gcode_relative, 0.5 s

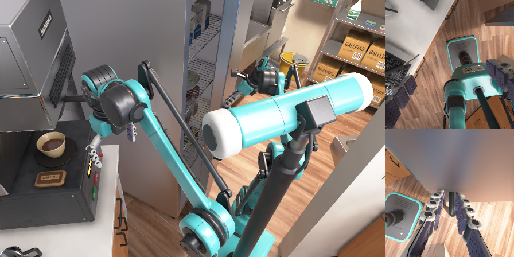R 349 -454 1355, 49 9 -87, 17 -99 0, 21. L 407 132 1493, 0 0 -100, 0 -100 0, 116. Camera -58 427 2136, 39 -58 -71, -79 -60 6

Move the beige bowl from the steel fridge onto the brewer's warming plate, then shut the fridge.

T1 G91 G1 X64.8 Y20.2 Z-0.3 A-0.5 B0.2 C-2.0 S20.6
T2 G91 G1 X0.2 Y0.3 Z-0.1
